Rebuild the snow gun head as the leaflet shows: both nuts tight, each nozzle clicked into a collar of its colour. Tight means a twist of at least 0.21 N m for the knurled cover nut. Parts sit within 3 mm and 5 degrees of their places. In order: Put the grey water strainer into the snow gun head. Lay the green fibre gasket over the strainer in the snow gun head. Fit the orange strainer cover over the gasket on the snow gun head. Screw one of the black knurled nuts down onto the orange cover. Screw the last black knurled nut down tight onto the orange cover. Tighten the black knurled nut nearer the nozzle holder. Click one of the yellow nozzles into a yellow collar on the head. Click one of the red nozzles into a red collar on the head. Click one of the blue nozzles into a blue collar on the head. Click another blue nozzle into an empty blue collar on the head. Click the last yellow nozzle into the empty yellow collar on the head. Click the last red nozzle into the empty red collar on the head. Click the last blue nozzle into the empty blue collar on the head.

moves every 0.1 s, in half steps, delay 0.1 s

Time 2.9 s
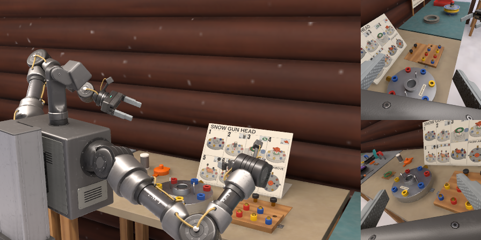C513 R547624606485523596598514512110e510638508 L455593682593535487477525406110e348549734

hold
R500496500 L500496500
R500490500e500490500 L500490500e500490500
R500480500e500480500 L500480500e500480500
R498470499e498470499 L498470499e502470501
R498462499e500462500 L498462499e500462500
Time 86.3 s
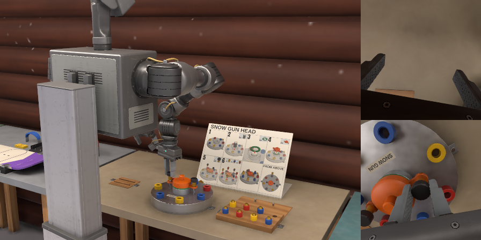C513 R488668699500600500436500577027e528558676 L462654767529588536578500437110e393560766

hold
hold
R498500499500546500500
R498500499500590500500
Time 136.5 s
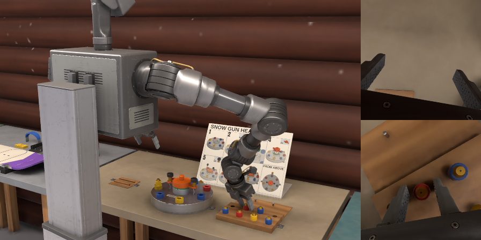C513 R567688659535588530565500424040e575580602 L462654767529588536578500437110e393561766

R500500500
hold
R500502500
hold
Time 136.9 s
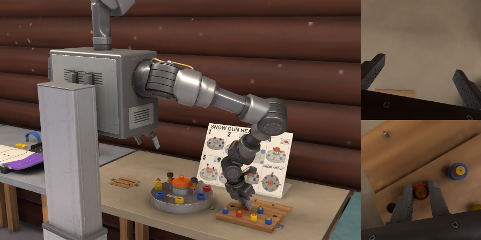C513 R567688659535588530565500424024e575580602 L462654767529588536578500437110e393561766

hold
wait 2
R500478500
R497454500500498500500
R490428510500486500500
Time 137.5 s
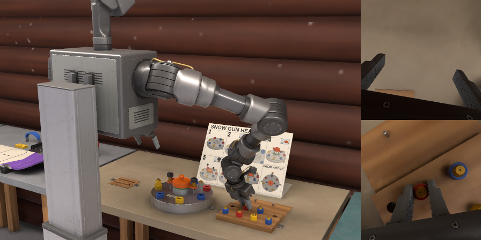C513 R567687659535588530565500424023e575580602 L462654767529588536578500437110e393561766

R476418520500474500500
R453420538500464500500
R434436556500460500500
R420456568500460500500
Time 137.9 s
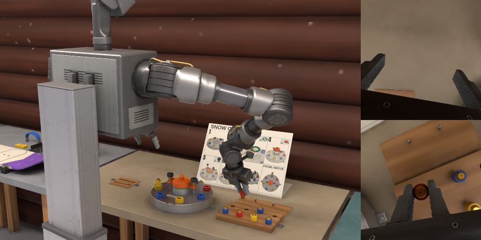C513 R562671663530588536576500435023e578571600 L462654766529588536578500437110e393561766

R414470574500460500500e488490575
R409482573500458500500e482496581
R408488575500458500500e477500584
R408496572500458500500e471510580
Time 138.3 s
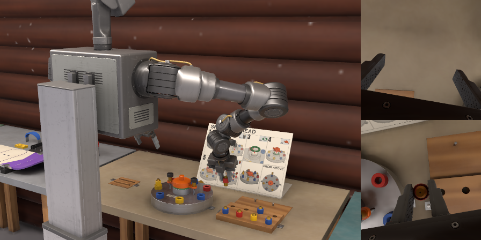C513 R545664678519588543592500460023e576568614 L462654767529588536578500437110e393561766

R408498572500458500500e467506582
R408498572500460500500
R406498573502458501500
R408500572502458501500
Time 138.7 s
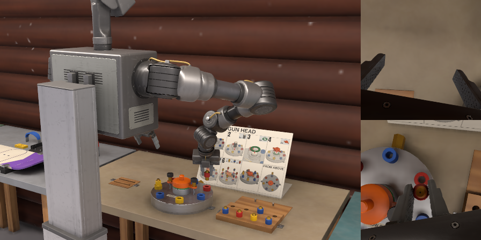C513 R526664693506588546599499489023e570569631 L462654766529588536578500437110e393561766

R409500570500460500500
R407498569500460500500e443498580
R410500569500460500500
R416510563500460500500
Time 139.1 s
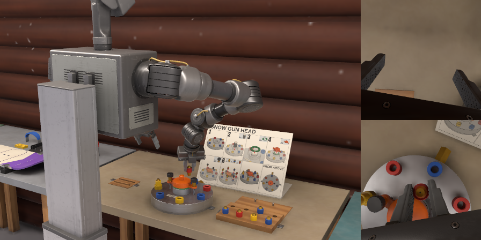C513 R507664707492588546598500518023e560570647 L462654766529588536578500437110e393561766

R427522554500464500500
R451534534502472501500
R478538514502480501500
R496526502502490501500
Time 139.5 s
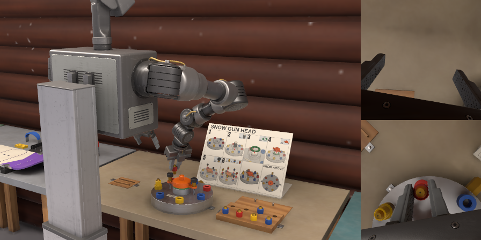C513 R492668719481589542591500542023e549573657 L462654767529588536578500437110e393561766

R501510498500496500500
hold
hold
R500500500
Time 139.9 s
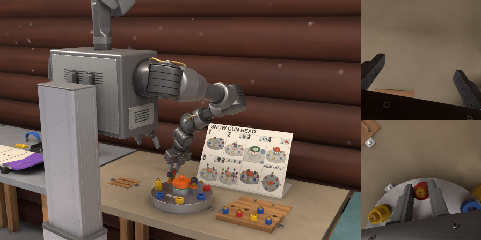C513 R491671719478588542588500547023e548576657 L462654766529588536578500437110e393561766

R500502500
R503504500
R503508500
R501512498
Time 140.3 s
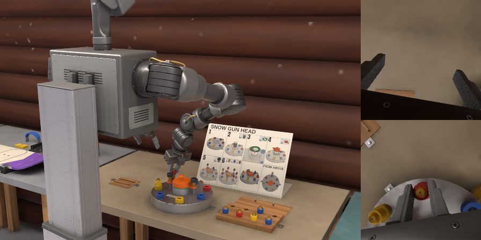C513 R491672719479588542589500547023e548576657 L462654767529588536578500437110e393561766

R498516499
R498518499
R500520500
R502524501
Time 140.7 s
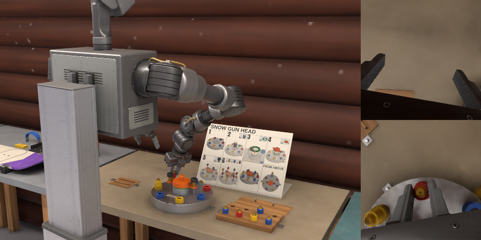C513 R491675719478588541589500547023e547578657 L462654767529588536578500437110e393561766

R500522503
R500522503
R500518503
hold
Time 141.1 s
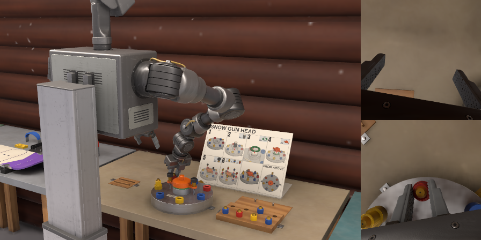C513 R491677719478588542589500547023e546580657 L462654766529588537578500437110e393561766

R500512503
R502504501
R502500501
hold
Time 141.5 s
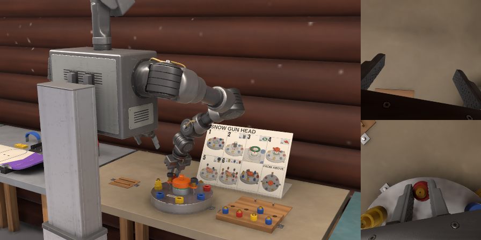C513 R491677719478588542589500547023e546580657 L462654766529588536578500437110e393561766

hold
hold
R500500500500500500517
hold
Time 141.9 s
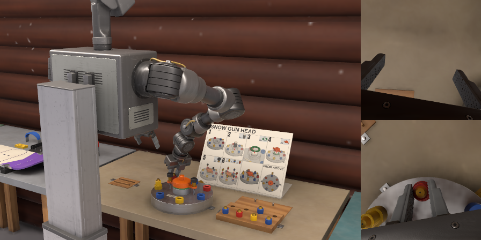C513 R491677719478588541588500547023e546580657 L462654766529588536578500437110e393561766

hold
hold
R500498500
hold
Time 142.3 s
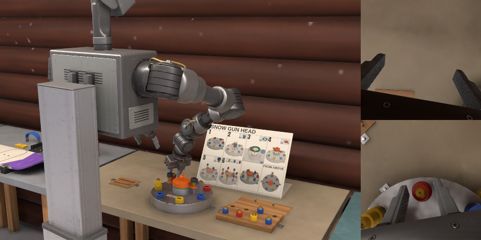C513 R491677719478588541588500547040e547580657 L462654767529588536578500437110e393561766

R500488500
R500470500
R507446493500508500500
R518430481500520500500e529448494
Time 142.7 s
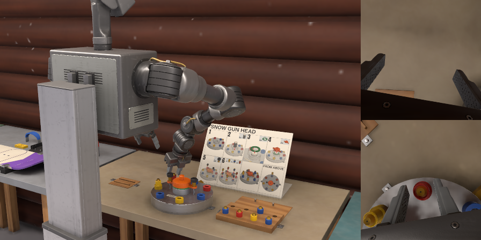C513 R492673719478588542589500546040e547578657 L462654767529588536578500437110e393561766

R534432458497532500500
R549446437497536500500
R563464422497538500500
R569480416497538500500
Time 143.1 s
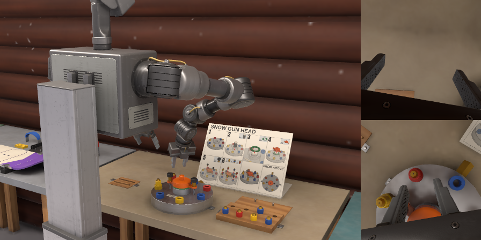C513 R499661709488589544597501526040e555569653 L462654767529588536578500437110e393561766

R570490415497538500500
R570498412498538499500e545496436
R567500415498536499500e539496437
R567502415497538500500e538494436
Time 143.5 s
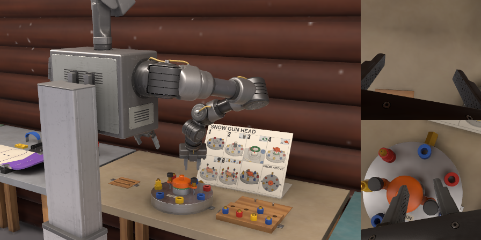C513 R514659692500589545600501499040e566567639 L462654767529588536578500437110e393561766

R570502412497538500500e537494431
R570502412497538500500e532494430
R570502412498538499500e530496426
R570506412498538499500e525496422
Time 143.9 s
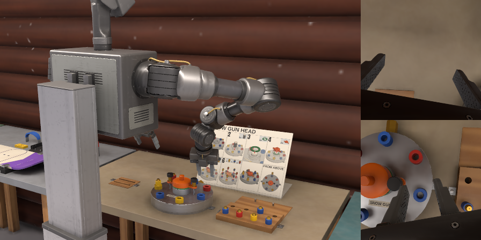C513 R528659674511590542596501472040e573566625 L462654767529588536578500437110e393561766

R564520416497538500500
R558540421497538500500
R549560434498536499500
R535574454498534499500
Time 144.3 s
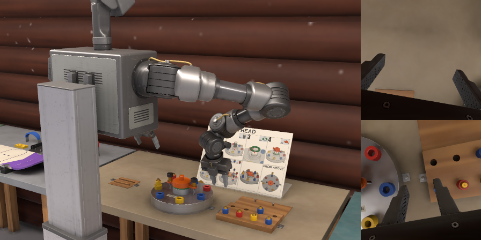C513 R541664657522590537585501447040e578568608 L462654766529588536578500437110e393561766

R521574473498528499500
R510562490500522500500
R502538497500514500500e490524510
R501516498
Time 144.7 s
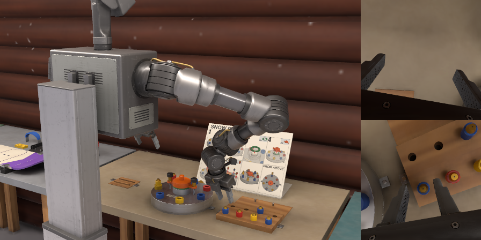C513 R545678652529591531574500432040e576578603 L462654767529588536578500437110e393561766

R500502500
hold
hold
R502518501e496518488
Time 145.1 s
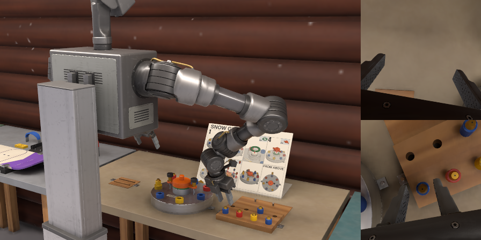C513 R545679652529591531573500431040e575579604 L462654766529588536578500437110e393561766

R502536501e491534479
R501546498e487538481
R502538501
R500524500
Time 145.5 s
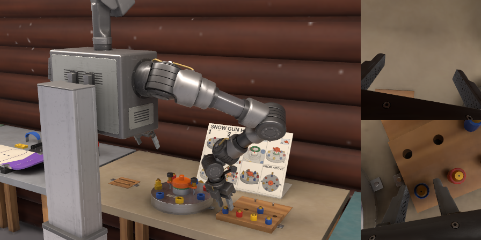C513 R545686652529591531573500431040e574584601 L462654767529588536578500437110e393561766

hold
hold
R500500500500500500472
R500502500
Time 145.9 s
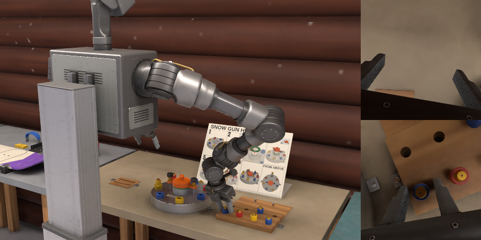C513 R545688652529591531573500431040e573586601 L462654767529588536578500437110e393561766

hold
hold
hold
hold
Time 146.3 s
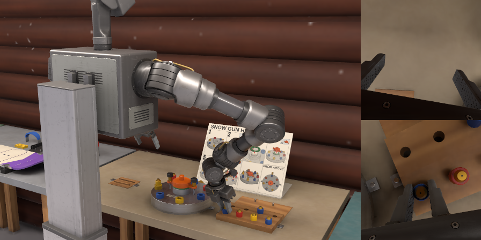C513 R545688652529591531573500431023e573586601 L462654767529588536578500437110e393561766

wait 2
R500478500
R497456500
R483440507500490500500
R462436515500480500500
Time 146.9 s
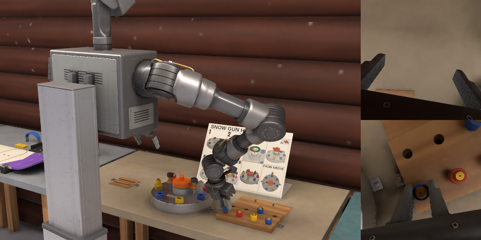C513 R545684652529591531573500431023e574584600 L462654767529588536578500437110e393561766

R434444527500472500500
R413458536499468502500e483496586
R402474541498466499500e470508611
R398484540498466499500e459512620
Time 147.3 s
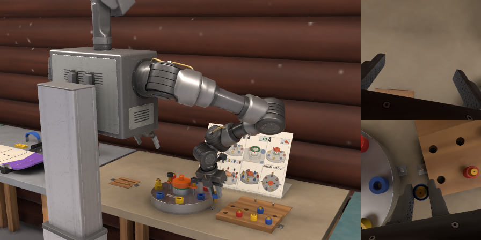C513 R533673657523591536584501446023e574581609 L462654766529588537578500437110e393561766

R395488541500466500500e448514618
R399488539500466500500
R397488538500466500500
R397488538500466500500
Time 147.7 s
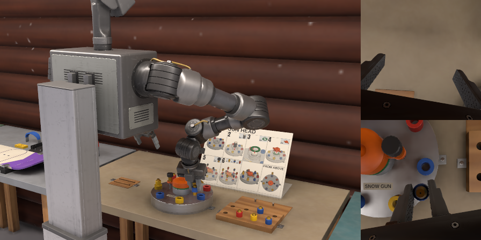C513 R512670666514591540595500468023e564583633 L462654767529588536578500437110e393561766

R396488539500466500500
R399490539500466500500
R403494537500468500500e431502566
R415502530499472502500e443504546
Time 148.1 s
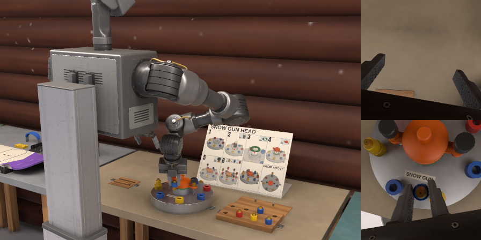C513 R491667674504591542600500491023e549585652 L462654767529588536578500437110e393561766

R443518518499478502500e475520507
R471530509500484500500
R492522501502490501500
hold
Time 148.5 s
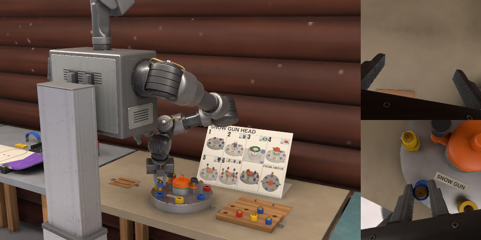C513 R478671679497591541600500508023e542588656 L462654767529588536578500437110e393561766

hold
hold
hold
R500504500
